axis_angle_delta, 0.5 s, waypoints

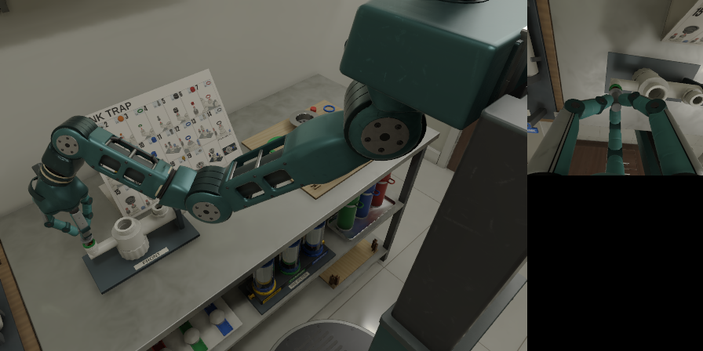R 489 410 163, 0 0 -100, -37 -93 0, 11, tips 0 -12 152, 13 7 152, -12 7 152. Base. Camera -164 406 783, 58 -45 -68, -62 -78 -2

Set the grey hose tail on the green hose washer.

position: 0.0 -0.1 -0.2; rotation: 0.93 -0.22 -0.30 0.2; gripper: 0.0; thumb: 0.0 0.6 -0.3; index: -1.2 -0.4 -0.6; middle: 1.2 -0.4 -0.6
base: 0.0 0.0 0.0
